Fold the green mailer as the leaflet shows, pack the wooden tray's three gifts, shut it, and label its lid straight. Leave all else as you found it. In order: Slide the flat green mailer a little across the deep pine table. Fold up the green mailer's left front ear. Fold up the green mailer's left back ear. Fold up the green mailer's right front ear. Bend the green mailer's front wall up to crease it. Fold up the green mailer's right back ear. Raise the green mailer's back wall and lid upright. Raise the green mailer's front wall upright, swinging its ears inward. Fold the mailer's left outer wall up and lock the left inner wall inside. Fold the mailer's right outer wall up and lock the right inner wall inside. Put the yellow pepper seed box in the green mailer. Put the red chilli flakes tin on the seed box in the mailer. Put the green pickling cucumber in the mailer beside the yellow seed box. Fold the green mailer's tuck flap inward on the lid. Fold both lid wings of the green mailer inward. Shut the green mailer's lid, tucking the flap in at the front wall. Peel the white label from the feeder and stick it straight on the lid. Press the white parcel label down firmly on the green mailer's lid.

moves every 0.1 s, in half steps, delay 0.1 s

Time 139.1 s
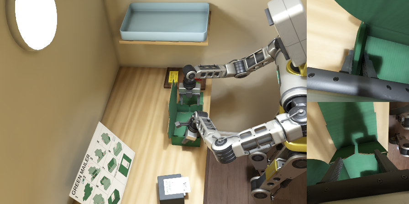C549 R515841539499600491599499485079e582804562 L502851487462592510516496599021e540772417

L499518497515500495500
L500518496517500494500
L499518497513500494490
L499518497503500497491
L499518497492500499491
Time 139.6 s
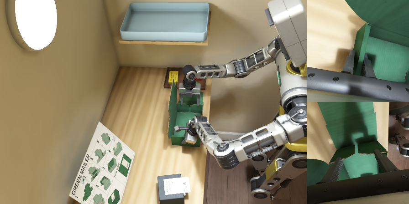C549 R515841539499600491599499485079e582804562 L502851486464591520516485598016e541772412

L499518497480500501492
L500518496478500500500
L499518493478500500500
hold
hold
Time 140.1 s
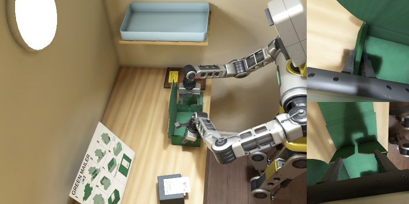C549 R515841539499600491599499485079e582804562 L502851486462592509516497599017e539771418

hold
L498516495487500499500
L500514496480500501500
L500514496478500502500
L500514496476500501500
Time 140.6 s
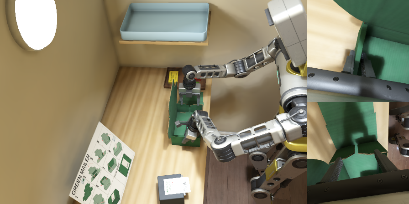C549 R515841539499600491599499485079e582804562 L502851486461592505516502599017e539771420

hold
hold
L500514496490498498500
L500514496497498497500
L500514496501498496492
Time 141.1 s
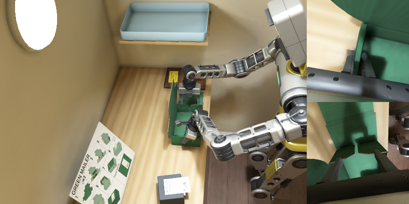C549 R515841539499600491599499484079e582804562 L502851486461592505517502599014e539771419

L500514496501498496493
L499514497500498496494
L501514498497500497495
L500514500499500497495e498498506
hold
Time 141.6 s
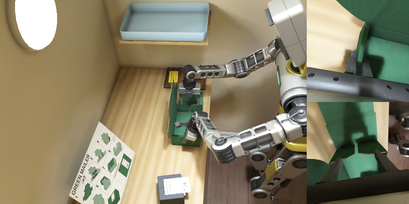C549 R515841539499600491599499484079e582804562 L502851485461592506516500599009e539771418

hold
hold
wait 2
L500516500500500496508
L501520498
L499528497
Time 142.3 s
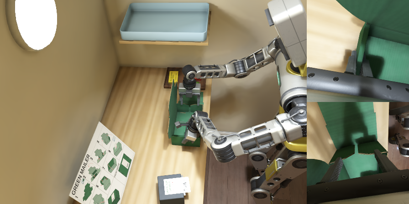C549 R515841539499600491599499484079e582804562 L502852485462592506516500599009e539771419

L499536497501500498508
L500548496
L499552493
L499552491
L499548491
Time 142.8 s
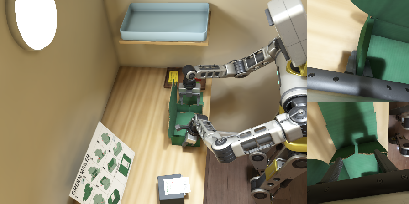C549 R515841539499600491599499484079e582804562 L502857485462592507516499599010e540774420

L498548488
hold
L496546490499500502500
hold
hold
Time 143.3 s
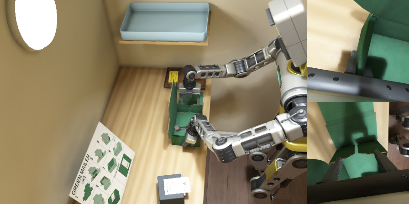C549 R515841539499600491599499484079e582804562 L502858485464593506516500599009e540775420

R506508500 L498530495499500502490
R507480499501498498490 L498516499500500500500
R502474490503484503500 L497508501
R499478480508464507469e492486510 L498502499
R500488478512440509500 L494500483
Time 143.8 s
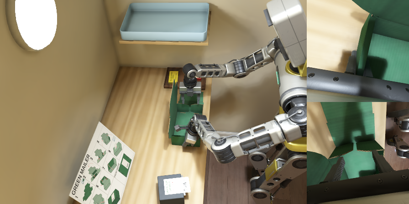C549 R516837537499600494600501497047e581803563 L502858485464593506516500599009e540775420

R500492485513424510484 L491500462e502488468
R504500512512416507500 L492500445e504488458
R507512542511414504484 L491502442e506486453
R508516561510414502500 L490502449
R508518566511416500492 L493502458
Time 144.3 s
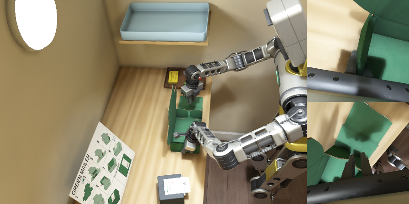C549 R517838543495600502574502567015e583799573 L500858472464593506516500599009e541772410

R503522572509420499500 L496502477
R499530579508426497495 L499506493
R491544587508440497500 L500512500
R488556584507454499500 L500516500
R492562559504472500500 L500518500
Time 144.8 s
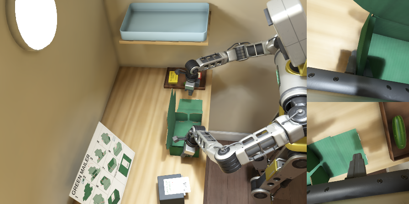C549 R516847564494600506522495598000e587793584 L500858469465593506516500599009e542772407

R496564531
R498554510500498500500
R500540500
R499524497
R499514497
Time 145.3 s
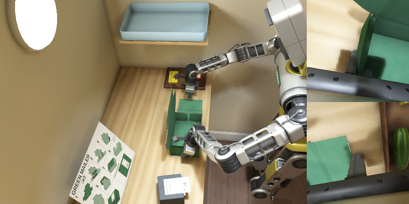C549 R516859568494600506517495598000e588796582 L500858469465593506516500599009e542772408

hold
R498504499
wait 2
R495504491
R493502484
R493502484
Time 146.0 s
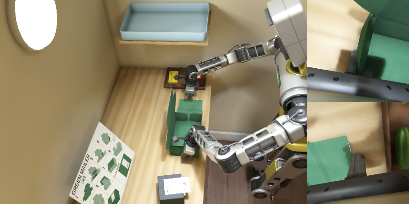C549 R515860566494600506517495598000e588796581 L500858469465593506516500599009e542772408

R497498492
R497494492
R497490492
R496482490493498501500
R494474487486498503500
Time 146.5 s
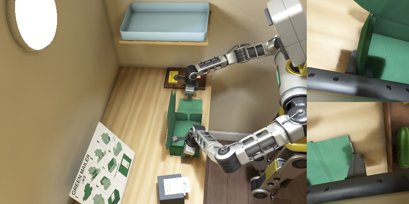C549 R515858566493600506517495599000e588796582 L500858469465593506516500599009e542772408

R495468481474500507500
R494464476461500510500
R492464467454500512500
R491468458454500512500
R489478446461500510500
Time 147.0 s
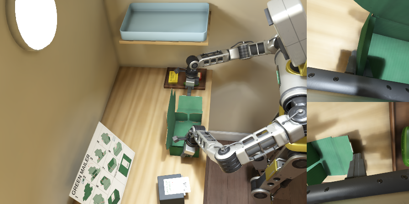C549 R514848562485596475516527595000e593795587 L500858469465593506516500599009e542772408

R490492438470500510500e511512494
R490504440484502509500
R488512444494504509525
R490504455496504511500
R492488460492504514538
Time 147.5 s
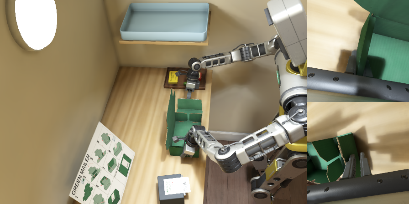C549 R512848547476590462515542590025e595799584 L499858469465593506516500599009e542772408

R493478474488508514500
R492478467481506516518
R491484453479506515500
R489492442480504512500
R487496435488504508500
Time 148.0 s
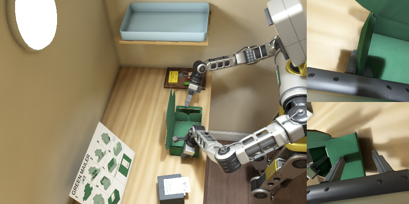C549 R510843536463579451513557581068e600803582 L499858469465593506516500599009e542771408

R486500432496504505496
R487506437509502499500
R489512446520500497491
R491522458529500497500
R494530472536500495489
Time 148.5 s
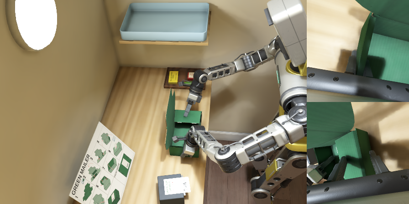C549 R508844521461583460514548587057e594806573 L499858469465594506516500599009e542771408

R497534490541502495500
R499536502545502496484
R501534509545502496500
R500530504543500495490
R502526512536500495490
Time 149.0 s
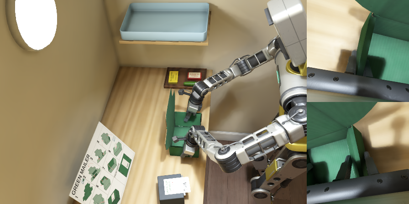C549 R508851522463593498517508598023e586805565 L499858469465594505516500599009e542771408

R501520509529500497477
R501514509523500496500
R502516512521500496500
hold
R502516512512502496500
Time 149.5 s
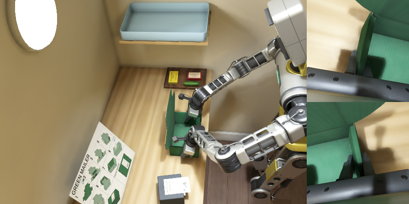C549 R508852522462592510515496599022e584805563 L499858469465594505516500599009e542771408

R502516512506504496500
R502516512501504496500
R502516512501502498500
R503516510501502498500
hold
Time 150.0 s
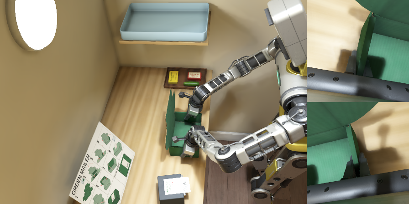C549 R508851523462592506516501599009e585805564 L499858469465594505516500599009e542771408

hold
R500516504501500498497
R502520505
R502528505
R502538505501500498508
R503554508
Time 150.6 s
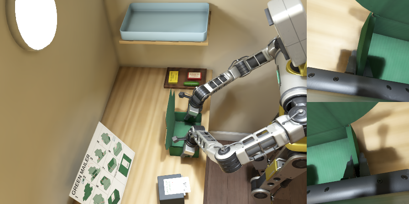C549 R508852523462592506516500599010e585805564 L499858469465594505516500599009e542771408

R503558510499502497500
R502554512500502496508e506504500
R502548512
R501548513
R501548513
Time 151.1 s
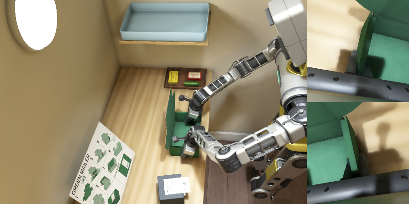C549 R508858523463593506516500599010e585805563 L499858469465594506516500599009e542772408

hold
hold
R499546513501500503500
hold
hold
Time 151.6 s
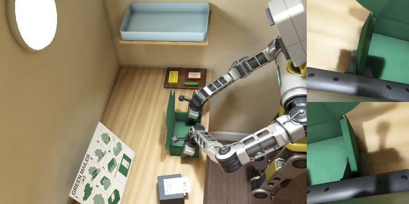C549 R508858523464593506516500599010e585806563 L499858469465594506516500599009e542772408

R497520507501500503521 L497506503500500504521
R497494503 L497492503
R504464500500500500500 L504464500499500502500
R516432498499500497507 L517432496499500497503
R525406501497500490500 L523404490499500491500e496440466
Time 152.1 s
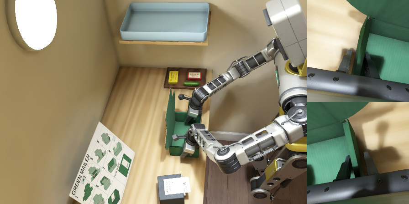C549 R510851523466594506516500599038e585805565 L501850469466594505516500599033e542768405

R524398510498500488530 L521392480500500485490e501434460
R519426529497498490500 L515398457503500482500e516440439
R514464546498498495535 L512412432508502480486e531448422
R508492561 L510422416513502477500e546456413
R502504572500500500512 L506426410515502478491
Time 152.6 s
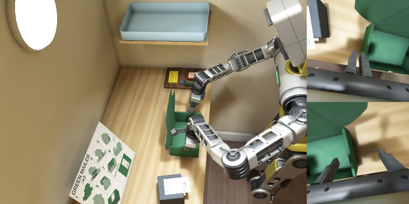C549 R514835532472596504516500599101e585800573 L505824455481598511516492598008e548753387

R490508589500498504500 L504438420514502482500
R477508605501498507500 L505454439510502485500
R468510619503500510500 L503474467
R462510623503500510500 L500492489501500496500
R461510624503498510500
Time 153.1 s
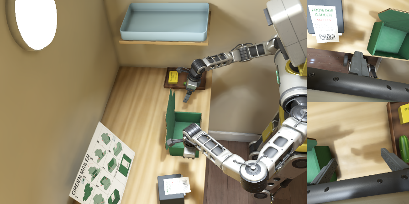C549 R508837561466594505515500599109e592795586 L506814442492598519516482597000e556749377

R460508626503498510500e512472535
R460508626502498512500
R461508624502498512500
R464514623503500510500
R467520616501500509500
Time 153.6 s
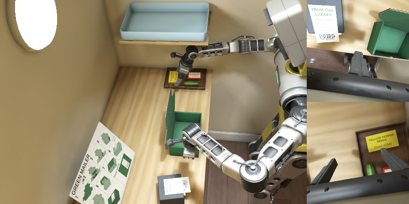C549 R497840595457590506513500599109e593789592 L506814442492598519516482597000e556749377

R477530594
R489538566501500503500
R496528533
R499512508502500501500
hold
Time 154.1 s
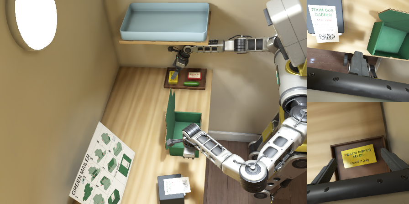C549 R494846610455589506512500599109e588788590 L506814442492598519516482597000e556749377

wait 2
R500500500
R500498500 L501500498
R500496500
L501500498
hold
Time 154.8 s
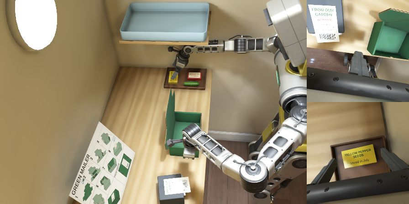C549 R494846610455589506512500599109e588788590 L506814442492598519516482597000e556749377

hold
R500518500
R501536498500498500500
R501546498
R500544500
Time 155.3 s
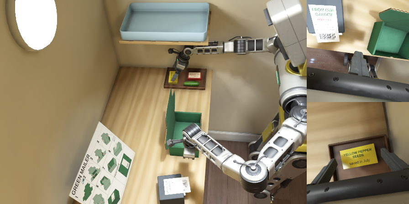C549 R494852610455589505512500599109e587789588 L506814442492598519516482597000e556749376

R500534500
R500520500
R500508500
R500502500
hold
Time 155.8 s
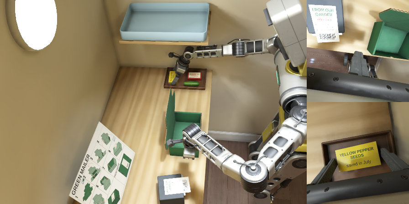C549 R494857610455589505512500599109e585790585 L506814442492598519516482597000e556749376

R500502500500500500497
hold
R500500500500500500497
R500500500500500500497
R500500500500500500497
R500500500500500500497
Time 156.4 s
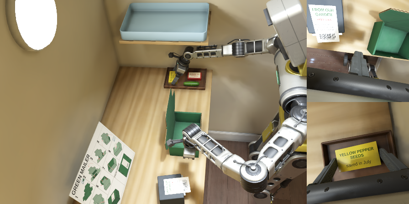C549 R494857610455589505512500599102e585790585 L506814442492598519516482597000e556749376

R500500500500500500497
R500500500500500500497
hold
R500500500500500500497
hold
R500500500500500500497
hold
R500500500500500500497
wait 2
R500476500
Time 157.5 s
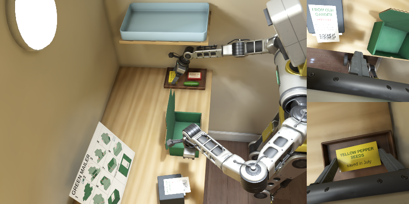C549 R494857610455589505512500599098e585790585 L506814442492598519516482597000e556749376

R502452494
R511438468
R520442433
R528456403500502500500
R533472384e537512510
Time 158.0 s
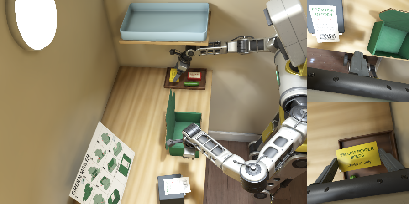C549 R498843597455589506512499599098e595791591 L506814442492598519516482597000e556749376

R536480377498502499500
R536480377
R537480375
R537480375500502500500
R537480375
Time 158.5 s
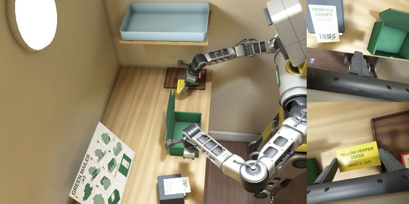C549 R508837564454589507514499599098e599796589 L506814442492598519516482597000e556749376

R534480376
R524484376498502499500
R509488374
R492496374e444520424
R481502374e439512415
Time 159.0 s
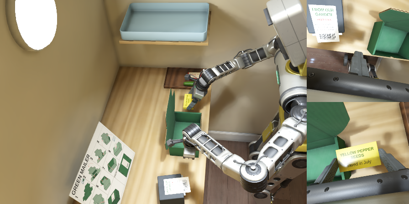C549 R513834530455589507516500599098e590803573 L506814442492598519516482597000e556749377

R475504374
R477510379
R482540411
R486572449
R491588479
